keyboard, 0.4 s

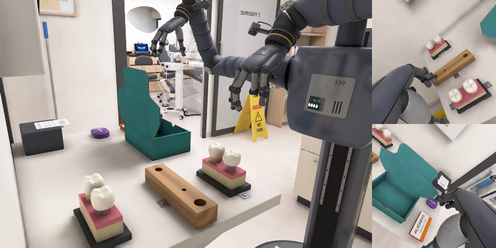R -55 42 1015, 0 100 0, -79 0 -61, 96, tips 15 -12 123, 21 106 124, 4 106 125, -13 107 122, -28 104 102. L 152 132 605, 0 100 0, 83 0 56, 70, tips 14 -4 124, 24 -89 126, 7 -89 125, -10 -40 66, -22 -39 59. Camera 346, 1 30 95, 100 -2 0

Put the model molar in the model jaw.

esc
